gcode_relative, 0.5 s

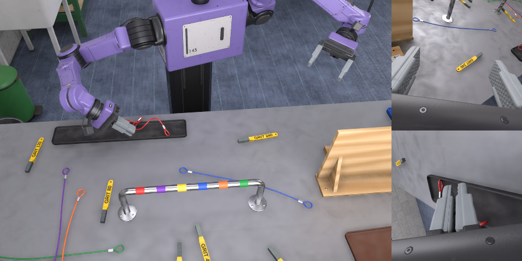R 394 -383 66, 33 68 -65, -12 -65 -75, 7. L 505 268 228, 50 -77 -39, -80 -58 13, 94. Camera 1198 -427 955, -62 22 -76, 34 94 -1

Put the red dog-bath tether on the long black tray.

T1 G91 G1 X-32.8 Y-29.7 Z-14.7 A-0.2 B-0.1 C-1.4 S0.1
